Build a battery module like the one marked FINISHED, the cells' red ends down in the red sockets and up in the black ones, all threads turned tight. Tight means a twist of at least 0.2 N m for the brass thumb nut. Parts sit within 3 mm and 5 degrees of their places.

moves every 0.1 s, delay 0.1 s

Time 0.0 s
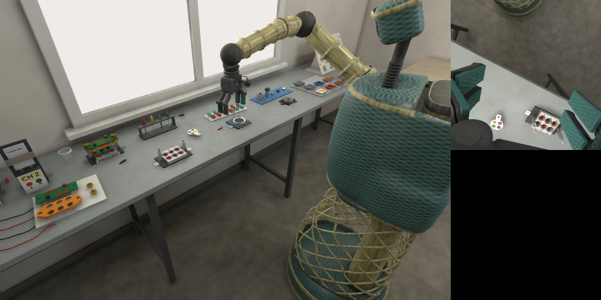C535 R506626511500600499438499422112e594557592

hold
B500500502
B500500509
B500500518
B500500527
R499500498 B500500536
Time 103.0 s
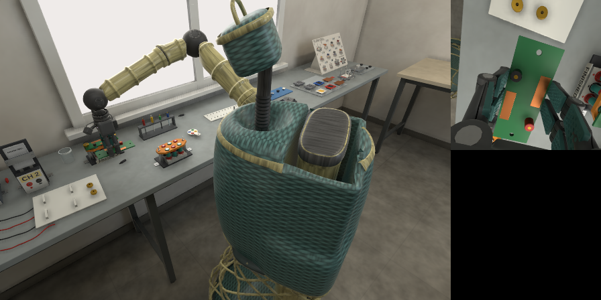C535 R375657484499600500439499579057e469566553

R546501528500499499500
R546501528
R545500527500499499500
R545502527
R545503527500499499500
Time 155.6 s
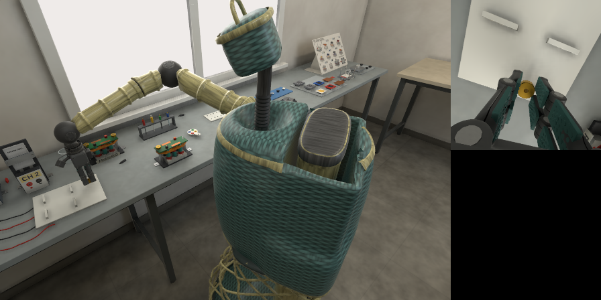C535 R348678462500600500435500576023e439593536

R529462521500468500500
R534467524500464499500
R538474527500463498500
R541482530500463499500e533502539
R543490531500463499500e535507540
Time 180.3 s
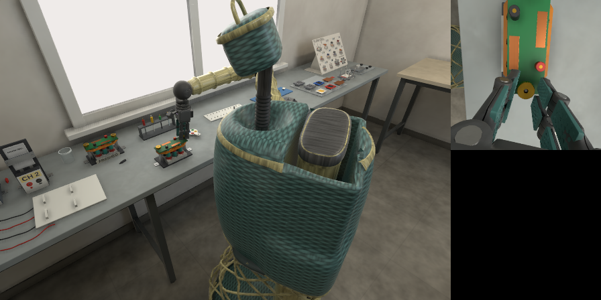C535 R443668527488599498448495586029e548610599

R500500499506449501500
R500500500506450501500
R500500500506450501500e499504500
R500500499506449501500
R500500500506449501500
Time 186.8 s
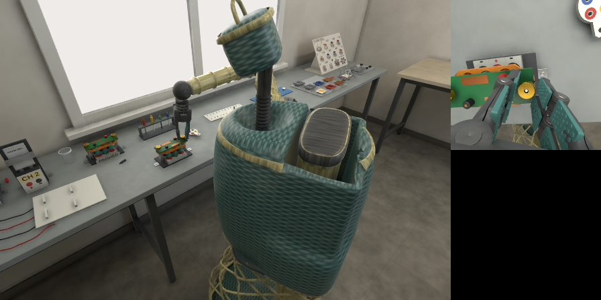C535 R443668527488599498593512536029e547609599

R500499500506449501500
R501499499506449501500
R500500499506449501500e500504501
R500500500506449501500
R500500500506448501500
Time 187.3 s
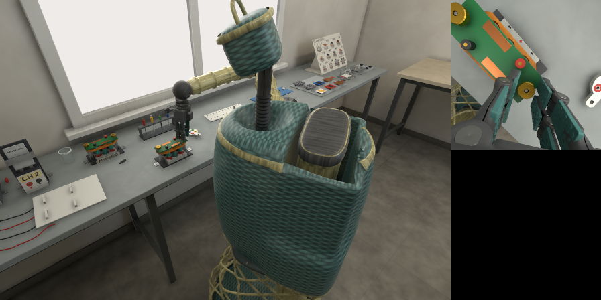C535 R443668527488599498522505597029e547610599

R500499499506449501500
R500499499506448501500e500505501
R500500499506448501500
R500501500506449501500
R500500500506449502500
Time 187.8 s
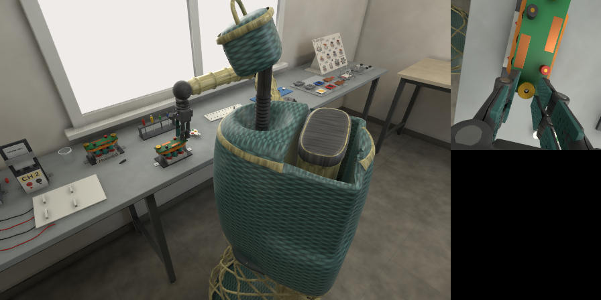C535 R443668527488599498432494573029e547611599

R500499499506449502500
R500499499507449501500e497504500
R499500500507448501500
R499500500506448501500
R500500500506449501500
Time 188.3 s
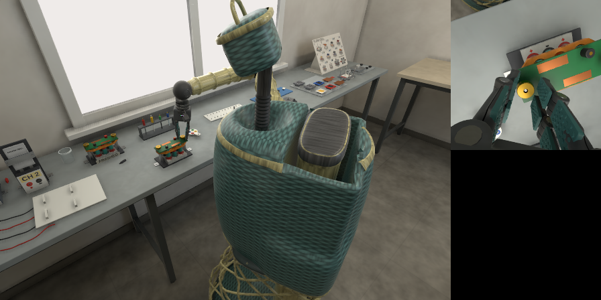C535 R443668527488599498402487484029e547612599

R501500499507449501500
R500500499507449501500e498503500
R500499499506449501500
R500500500506449501500
R500499500506448501500
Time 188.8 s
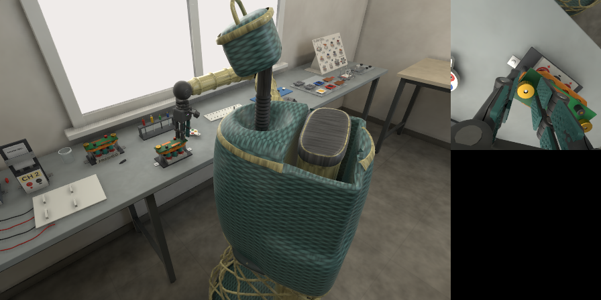C535 R443668527488599498459493409029e547613599

R500499499506448501500e499503500
R500500499507448501500
R500500500505459501500
R500500500503479501500
hold
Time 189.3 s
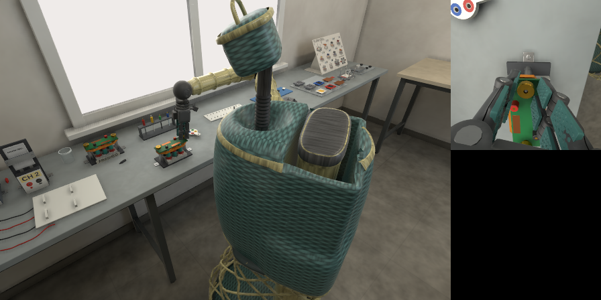C535 R443668527488599498542503409029e547613599

R500500499500500500500
hold
R500499499500500500471
hold
hold
hold
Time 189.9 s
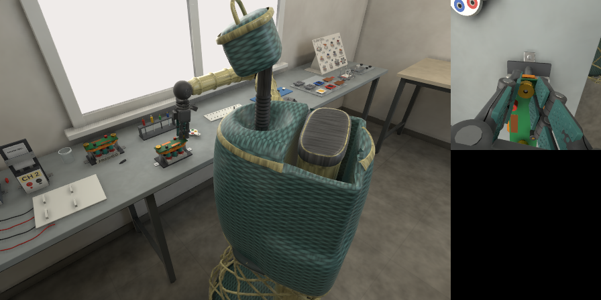C535 R443668527487599498543504410023e547613599

R500500500499510499500
R500500500496529499500
R500500500495544499500e499502500
R500500500494549499500
R500500500493550499500
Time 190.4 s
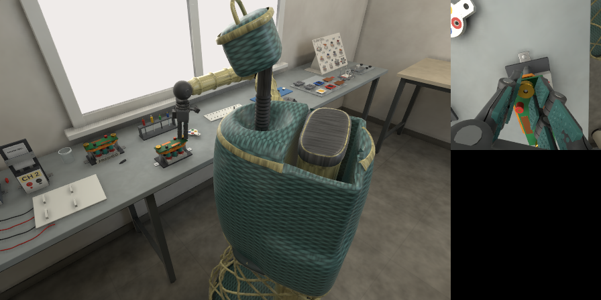C535 R443668527488599499507499400023e547613599

R500500500493551499500
R500499500493550499500
R500499500493550499500e501502500
R500500500494550500500
R500500500494550500500
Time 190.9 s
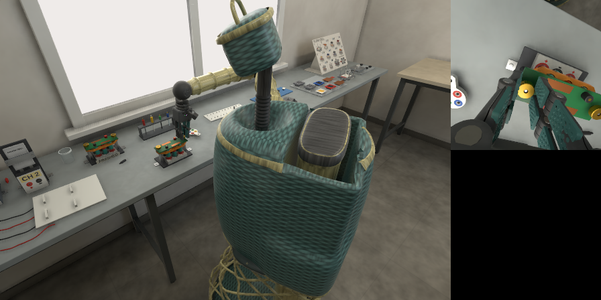C535 R443668527488599498423490437023e547612599

R500500500493550500500
R500500500493550500500
R500500500494550499500
R499500499494549499500e499500500
R500500500494550499500
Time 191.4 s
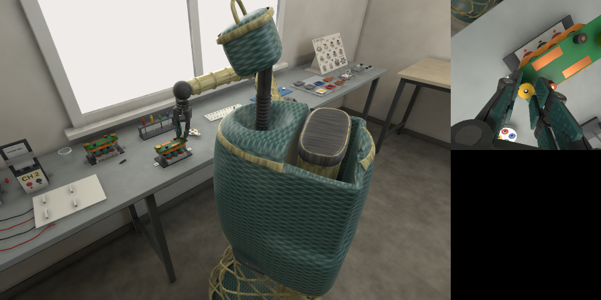C535 R443668527488599498404489526023e547611599

R499500499494550499500
R499500499494549499500e499500500
R499500499494550499500
R499500499493550500500
R499500499493549500500
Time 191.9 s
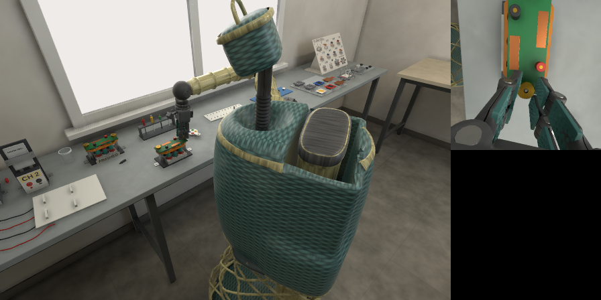C535 R443668527488599499465497594023e547610599

R499499499493550499500e502501501
R499499499493550499500
R499499499493550499500
R499500499493550500500
R500500499494550500500e502500500
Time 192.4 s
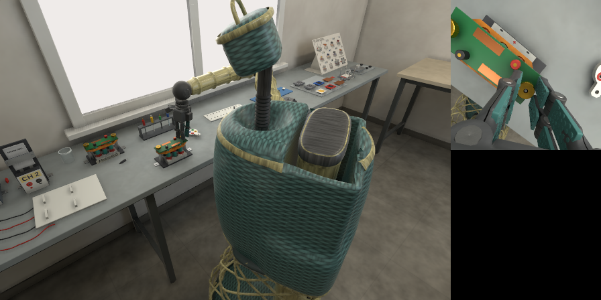C535 R443668527489599498555508583023e547609599

R500500499494550500500
R500500499493550500500
R499500499493549500500e502501500
R499500499493548500500
R499500499496534500500
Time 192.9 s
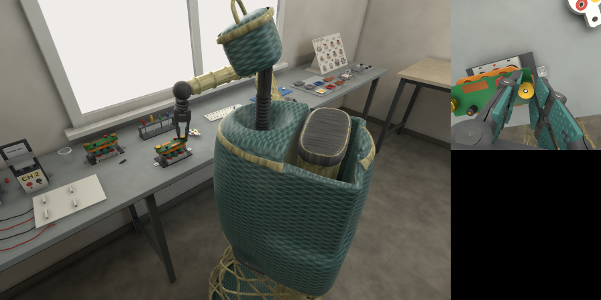C535 R443668527488599498599512504023e547609599

R499500499498515500500
hold
hold
R499499499499506500500
R499499499499512500500
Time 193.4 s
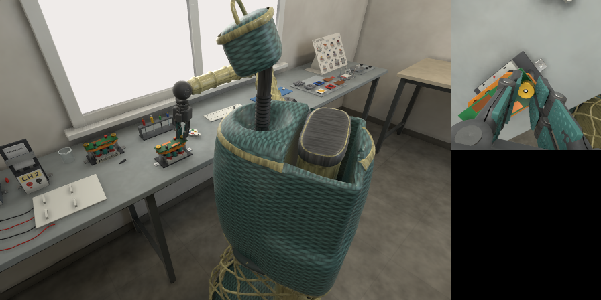C535 R443668527488599498596511474022e547608599

R499500499499509500500
hold
R499500499500501501500
hold
hold
R499500499500501501523
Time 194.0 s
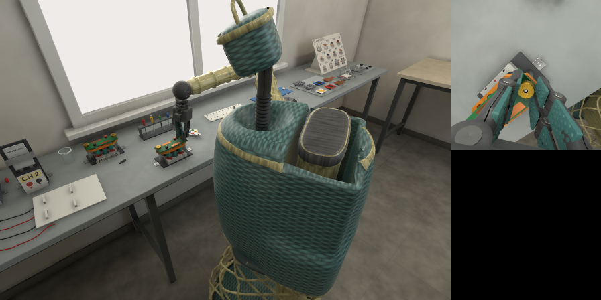C535 R443668527488599498592510463022e547608598

hold
hold
hold
R500498500
R500490499
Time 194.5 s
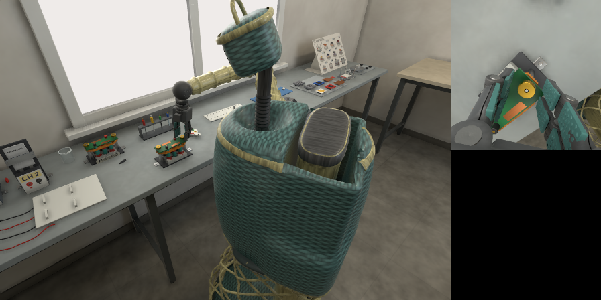C535 R443668527488599498592511462045e547608599

R501480499
R502469498500499499500e500491498
R504461495500500498500e497487497
R508458490501500496500e493482496
R512460485501500494500e490479495
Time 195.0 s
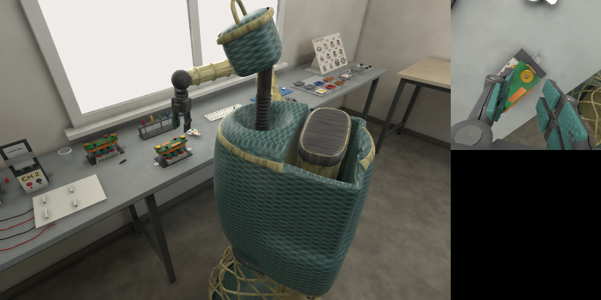C535 R444653525489599498592509462045e548604598

R514467483501500494500e490480495
R513473484501500494500e489482495
R510480488501500495500
R507487492501500496500
R504493495
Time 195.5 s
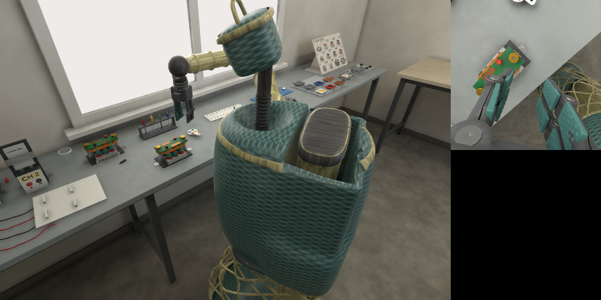C535 R451638518499600500593501462045e543594595

hold
hold
hold
hold
hold
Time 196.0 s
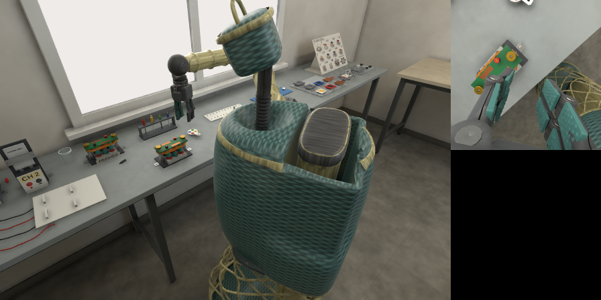C535 R451637517500600500593500462045e542593595

hold
hold
hold
hold
hold
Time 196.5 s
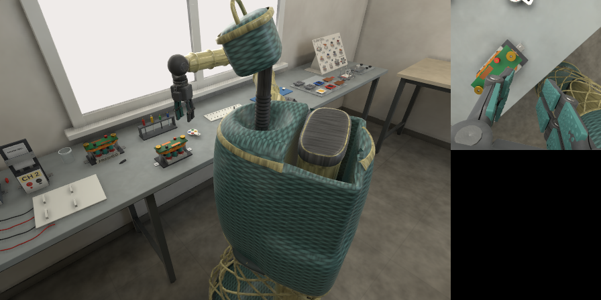C535 R451637517500600500593500462045e542593595

done
